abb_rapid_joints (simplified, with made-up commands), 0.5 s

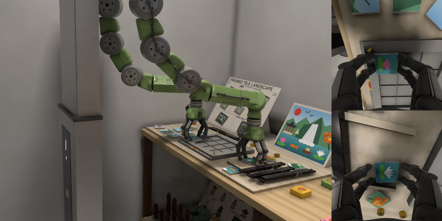R joints 16 13 23 44 151 95 33, 525 -322 27, 0 0 -100, -22 98 0, 66, tips 18 -41 147, 18 40 147, -18 40 147, -18 -40 147. L joints -29 4 17 68 145 109 -8, 441 -4 46, 0 0 -100, 100 -5 0, 50, tips 18 31 146, 18 -35 146, -18 -33 146, -18 34 146. Torso joints 841. Base. Camera -511 -1508 581, 45 86 -22, 89 -46 3
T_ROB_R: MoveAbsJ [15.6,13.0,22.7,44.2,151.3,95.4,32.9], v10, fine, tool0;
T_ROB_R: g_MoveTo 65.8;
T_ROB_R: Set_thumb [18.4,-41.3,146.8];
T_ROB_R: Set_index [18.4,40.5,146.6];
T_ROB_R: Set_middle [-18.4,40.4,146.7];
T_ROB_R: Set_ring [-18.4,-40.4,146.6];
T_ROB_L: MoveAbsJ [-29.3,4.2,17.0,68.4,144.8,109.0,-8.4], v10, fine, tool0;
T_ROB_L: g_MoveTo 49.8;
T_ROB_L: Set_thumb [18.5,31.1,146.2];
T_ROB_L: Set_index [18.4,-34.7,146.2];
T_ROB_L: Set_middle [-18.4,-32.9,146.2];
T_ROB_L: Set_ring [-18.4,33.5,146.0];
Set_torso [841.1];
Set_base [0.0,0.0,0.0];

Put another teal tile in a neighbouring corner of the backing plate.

T_ROB_R: MoveAbsJ [15.6,13.2,22.4,44.0,151.4,95.1,33.1], v10, fine, tool0;
T_ROB_R: g_MoveTo 43.9;
T_ROB_R: Set_thumb [18.4,-29.1,146.8];
T_ROB_R: Set_index [18.4,29.1,146.5];
T_ROB_R: Set_middle [-18.4,29.0,146.6];
T_ROB_R: Set_ring [-18.4,-28.9,146.5];
T_ROB_L: MoveAbsJ [-29.3,4.4,17.0,68.3,144.8,109.0,-8.5], v10, fine, tool0;
T_ROB_L: g_MoveTo 37.0;
T_ROB_L: Set_thumb [18.4,31.2,146.2];
T_ROB_L: Set_index [18.4,-34.8,146.2];
T_ROB_L: Set_ring [-18.4,33.7,146.0];
Set_base [-0.1,0.0,0.0];
